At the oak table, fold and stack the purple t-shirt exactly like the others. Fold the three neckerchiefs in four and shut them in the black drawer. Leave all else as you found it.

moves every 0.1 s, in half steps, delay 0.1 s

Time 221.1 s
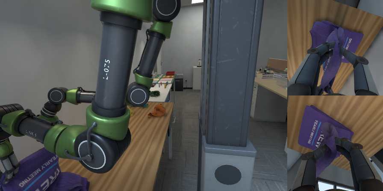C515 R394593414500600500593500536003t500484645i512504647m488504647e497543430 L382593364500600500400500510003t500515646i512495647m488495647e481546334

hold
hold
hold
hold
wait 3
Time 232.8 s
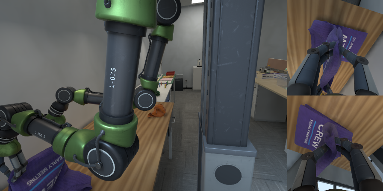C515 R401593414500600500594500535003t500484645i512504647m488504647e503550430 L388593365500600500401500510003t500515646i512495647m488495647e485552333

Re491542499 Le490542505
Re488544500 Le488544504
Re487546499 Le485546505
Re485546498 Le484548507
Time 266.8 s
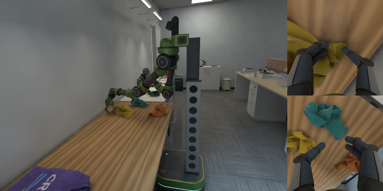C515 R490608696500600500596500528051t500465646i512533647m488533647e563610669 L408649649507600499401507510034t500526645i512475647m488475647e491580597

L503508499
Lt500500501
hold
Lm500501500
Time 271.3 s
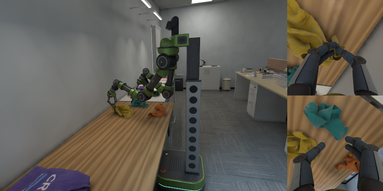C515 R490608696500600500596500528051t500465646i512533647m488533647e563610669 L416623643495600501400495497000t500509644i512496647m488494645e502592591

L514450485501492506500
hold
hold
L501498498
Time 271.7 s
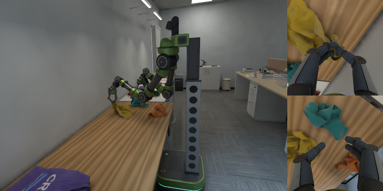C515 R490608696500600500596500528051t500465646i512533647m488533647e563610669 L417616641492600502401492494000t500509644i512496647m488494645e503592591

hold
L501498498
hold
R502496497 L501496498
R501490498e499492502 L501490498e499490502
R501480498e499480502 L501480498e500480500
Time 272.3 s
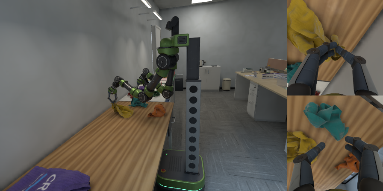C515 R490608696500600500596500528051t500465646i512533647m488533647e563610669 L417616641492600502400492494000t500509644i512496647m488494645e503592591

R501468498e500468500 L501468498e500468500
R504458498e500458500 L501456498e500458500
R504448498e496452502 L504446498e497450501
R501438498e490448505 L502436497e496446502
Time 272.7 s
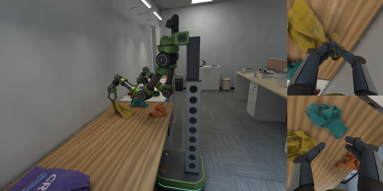C515 R490602696500600500596500528051t500465646i512533647m488533647e563604669 L417611642492600502401492494000t500509644i512496647m488494645e502586591

R501436498e490446505 L501438498e496446502
R501440498e493446503 L501442498e497446501
R501446498e497446501 L501446498e499446502
R501448498e500446500 L503446499e500446500
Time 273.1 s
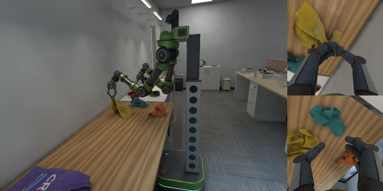C515 R490592696500600500596500528051t500465646i512533647m488533647e561595670 L417601642492600502400492494000t500508644i512496647m488494645e502576591

R502446497e500446500 L503446499e500446500
R504444498e497446501 L501444498e499446502
R504446498e499448502 L502446497e498446499
R501446498e496448502 L502444497e497446501
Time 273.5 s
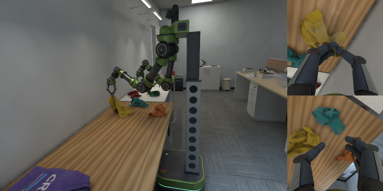C515 R490583696500600500596500528051t500465646i512533647m488533647e561586670 L417591642492600502401492494000t500508644i512496647m488494645e502567592

R501448498e497448501 L501446498e498448499
R501448498e497448501 L501448498e499448502
R501450498e500448500 L501450498e500448500
R501448498e500448500 L501448498e500446500
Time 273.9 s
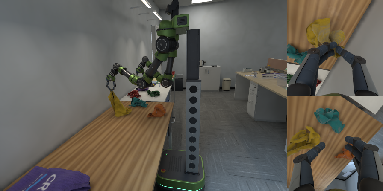C515 R490574696500600500596500528051t500465646i512533647m488533647e561577670 L417582642492600502400492494000t500508644i512496647m488494645e502559592

R502446497e499446502 L502446497e500446500
R504444498e497446501 L502444497e497446501
R504448498e500448500 L502446497e500446500
R501446498e497448501 L501446498e499446502
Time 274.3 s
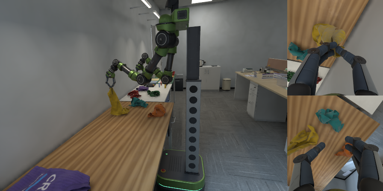C515 R490565696500600500596500528051t500465646i512533647m488533647e562568670 L417574641492600502400492494000t500508644i512496647m488494645e502550591

R501448498e497448501 L503446499e499446502
R501446498e496448502 L503446499e499446502
R502448497e499448502 L503448499e500448500
R502448497e499448502 L502448497e498448499
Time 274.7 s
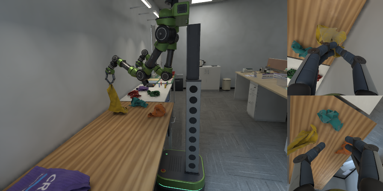C515 R490556696500600500596500528051t500465646i512533647m488533647e562559670 L417565642492600502400492494000t500508644i512496647m488494645e502541592

R502448497e499448502 L502448497e498448499
R501450498e500448500 L502450497e498448499
R503456499e504448498 L501456498e501448498
R503466499e507456497 L501466498e501456498
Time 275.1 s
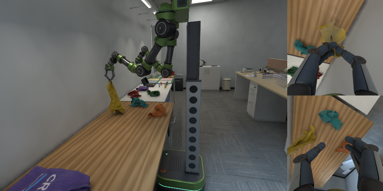C515 R490548696500600500596500528051t500465646i512533647m488533647e562550670 L417556642492600502400492494000t500508644i512496647m488494645e502532591

R504478498e504470498 L502478497e501470498
R502488497
hold
L501496498
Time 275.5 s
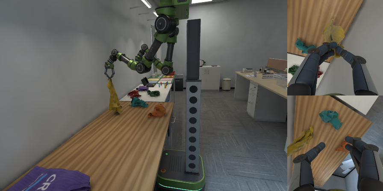C515 R490544696500600500596500528051t500465646i512533647m488533647e563546669 L417553641492600502400492494000t500508644i512496647m488494645e503528591

hold
hold
hold
hold
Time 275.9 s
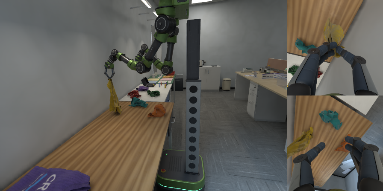C515 R490544696500600500596500528051t500465646i512533647m488533647e563547669 L417553642492600502400492494000t500508644i512496647m488494645e503528591

hold
hold
L494468494503500507500
L487440487504498512500
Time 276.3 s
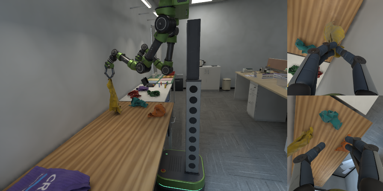C515 R490544696500600500596500528051t500465646i512533647m488533647e563547669 L417553642492600502401492494000t500508644i512496647m488494645e503528591

L482416484505496515500
L482412479507496516500
L485410479507496516500
L486412477507496516500
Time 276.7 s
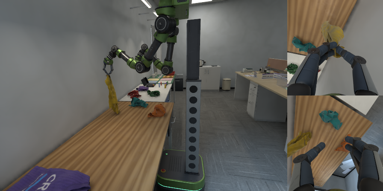C515 R490544696500600500596500528051t500465646i512533647m488533647e563547669 L414540639484599505402484491000t500508644i512496647m488494645e501527591

L489412476507496516500
L493414474506496518500
L495414474506496518500
L497414470506496518500
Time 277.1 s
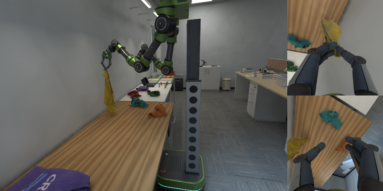C515 R490544696500600500596500528051t500465646i512533647m488533647e563547669 L411525636474596508404475488000t500508644i512496647m488494645e499526591

L498414468507494516500
L501416468507494516500
L504418467505494515500
L505420465505494515500
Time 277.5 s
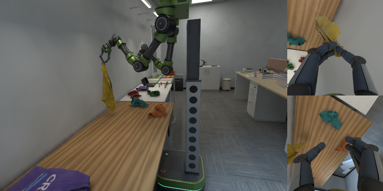C515 R490544696500600500596500528051t500465646i512533647m488533647e563547669 L410511631464593511407466484000t500508644i512496647m488494645e497525592

L508422465507494516500
L511422464507494516500
L514424462507496516500
L515426460507494516500
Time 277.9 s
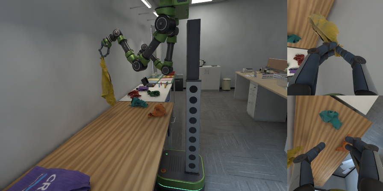C515 R490544696500600500596500528051t500465646i512533647m488533647e563547669 L411497625456589513411458480000t500508644i512496647m488494645e495523592

L518428459507494516500
L519430458507494516500
L521430459507494516500
L524432458507494516500
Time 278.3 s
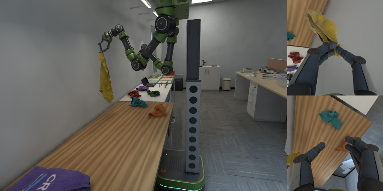C515 R490544696500600500596500528051t500465646i512533647m488533647e563547669 L414485619447584514416451475000t500508644i512496647m488494645e493522592

L526434458508494514500
L527438456506494513500
L530440455505494515500
L529444457505494515500
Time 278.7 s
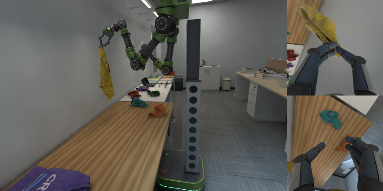C515 R490544696500600500596500528051t500465646i512533647m488533647e563547669 L417474612440578516422445471000t500508644i512496647m488494645e491520592

L522460469505494510500
hold
hold
hold
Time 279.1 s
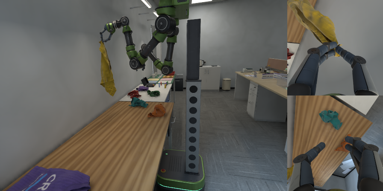C515 R490544696500600500596500528051t500465646i512533647m488533647e563547669 L420468607435574516426442467000t500508644i512496647m488494645e490519592

hold
hold
hold
hold
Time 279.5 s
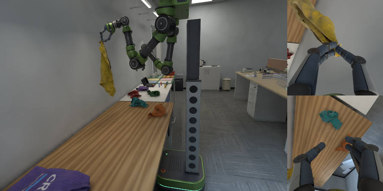C515 R490544696500600500596500528051t500465646i512533647m488533647e563546669 L420468607435574516426442467000t500508644i512496647m488494645e490519592

hold
hold
hold
hold
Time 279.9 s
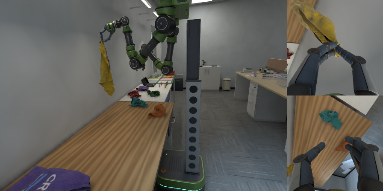C515 R490544696500600500596500528051t500465646i512533647m488533647e563547669 L420468607435574516426442467000t500508644i512496647m488494645e490519592

hold
hold
hold
hold
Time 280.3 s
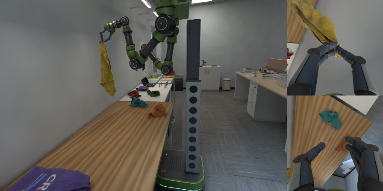C515 R490544696500600500596500528051t500465646i512533647m488533647e563547669 L420468607435574516426442467000t500508644i512496647m488494645e490519592

hold
hold
hold
hold
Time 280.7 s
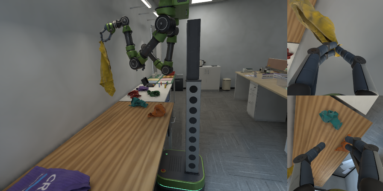C515 R490544696500600500596500528051t500465646i512533647m488533647e563547669 L420468607435574516426442467000t500508644i512496647m488494645e490519592

hold
hold
hold
hold
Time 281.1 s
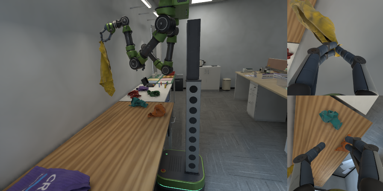C515 R490544696500600500596500528051t500465646i512533647m488533647e563547669 L420468607435574516426442467000t500508644i512496647m488494645e490519592

hold
hold
hold
hold
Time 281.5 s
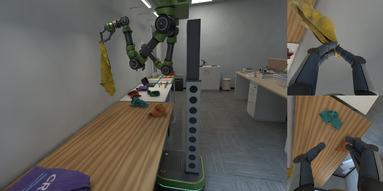C515 R490544696500600500596500528051t500465646i512533647m488533647e563547669 L420468607435574516426442467000t500508644i512496647m488494645e490519592

hold
B496503500
B487508500
B476515501
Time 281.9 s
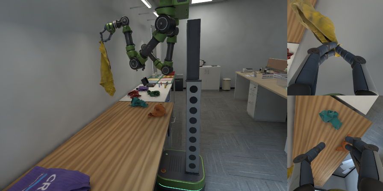C515 R491545695500600500596500528051t500465646i512533647m488533647e565547667 L421468607435575515426442467000t500508644i512496647m488494645e492519590

B467522501
B459528501
B452532501
B448535501
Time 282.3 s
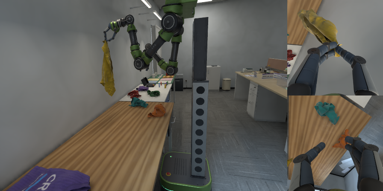C515 R505544678500600500596500529051t500465646i512533647m488533647e579547652 L436468590435574515426442466000t500508644i512496647m488494645e505519574

B446536501
B447535501
B450533501
B455530501
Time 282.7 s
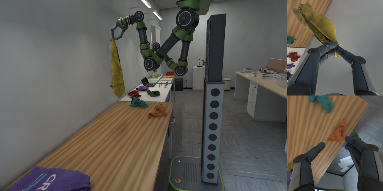C515 R524544657500600500596500529051t500465646i512533647m488533647e596546632 L454468568435574515426442466000t500508644i512496647m488494645e524519554

B461526501
B470520501
B480514500
B490507500
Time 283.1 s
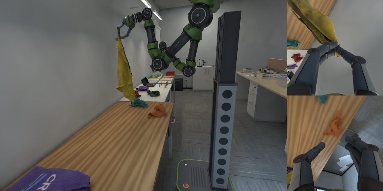C515 R535544644500600501596500529051t500465646i512533647m488533647e607546620 L466467555435574516426442466000t500508644i512496647m488494645e535519541

hold
hold
hold
hold
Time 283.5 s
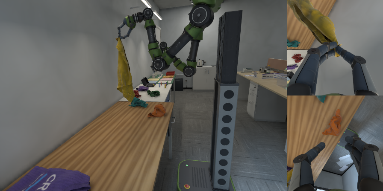C515 R534545646500600500596500529051t500465646i512533647m488533647e607546619 L464468557435574515426442466000t500508644i512496647m488494645e535519541

hold
hold
hold
L501500498
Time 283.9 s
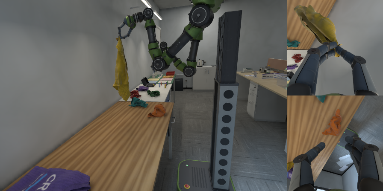C515 R535544644500600500596500529051t500465646i512533647m488533647e608547619 L466467555435574515426442466000t500508644i512496647m488494645e536519541

hold
hold
hold
hold
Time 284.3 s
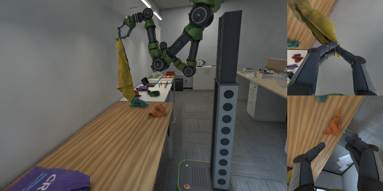C515 R534544645500600500596500529051t500465646i512533647m488533647e608546619 L465468556435574515426442466000t500508644i512496647m488494645e536519541

hold
hold
hold
hold
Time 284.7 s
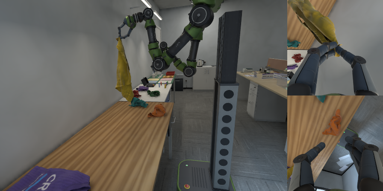C515 R535544645500600500596500529051t500465646i512533647m488533647e608547619 L466468556435574515426442466000t500508644i512496647m488494645e536519541

hold
hold
hold
hold
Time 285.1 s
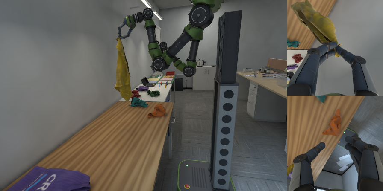C515 R535544645500600500596500529051t500465646i512533647m488533647e608546619 L466468556435574515426442466000t500508644i512496647m488494645e536519541

hold
hold
hold
hold
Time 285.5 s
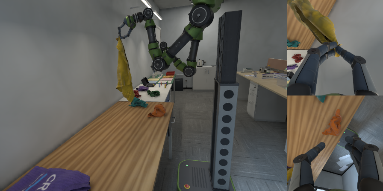C515 R535544645500600500596500529051t500465646i512533647m488533647e608547619 L466468556435574515426442466000t500508644i512496647m488494645e536519541

hold
hold
hold
hold
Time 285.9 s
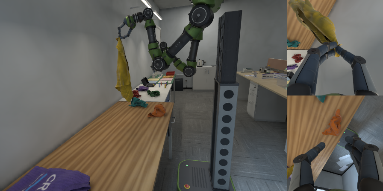C515 R535544645500600500596500529051t500465646i512533647m488533647e608547619 L466468556435574515426442466000t500508644i512496647m488494645e536519541

hold
hold
hold
hold
